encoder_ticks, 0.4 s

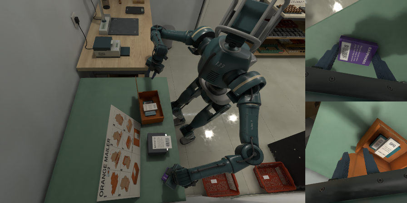R joints 80 46 -72 123 75 -102 38, 420 -169 200, 25 -5 -97, -54 82 -18, 31. L joints 65 59 -78 68 89 -70 -48, 524 430 17, 10 -14 -99, 81 58 0, 74. Torso joints 392. Base. Camera 680 445 901, -24 -49 -84, -93 36 5
2960,2567,1231,3445,2901,888,2485,31,2789,2714,1159,2817,3064,1254,1503,74,392,0,0,2048

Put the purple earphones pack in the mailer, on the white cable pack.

2960,2567,1231,3446,2901,888,2485,31,2853,2746,1155,2867,3073,1193,1529,70,392,0,0,2048
